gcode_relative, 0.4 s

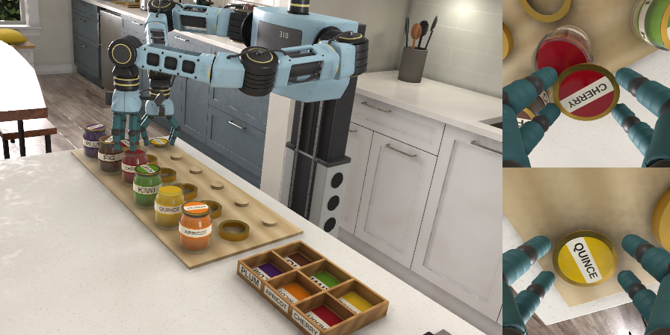R 388 -195 30, 0 0 -100, 92 -38 0, 59, tips 19 -37 131, 19 38 131, -19 38 131, -19 -38 131. L 588 22 126, 0 0 -100, 53 85 0, 48, tips 19 32 131, 19 -32 131, -19 -32 131, -19 32 131. Base. Camera 1083 1139 576, -58 -72 -38, -80 59 9

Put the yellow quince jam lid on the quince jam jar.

T1 G91 G1 X-0.4 Y0.6 Z-1.8 A0.0 B0.0 C0.0 S48.6
T1 M100 (thumb) 0.0 4.5 1.0
T1 M100 (index) 0.0 -5.1 0.0
T1 M100 (middle) 0.0 -5.0 0.0
T1 M100 (ring) 0.0 4.6 0.0
T2 G91 G1 X-23.9 Y-14.8 Z0.3 A0.0 B0.0 C0.0 S46.9
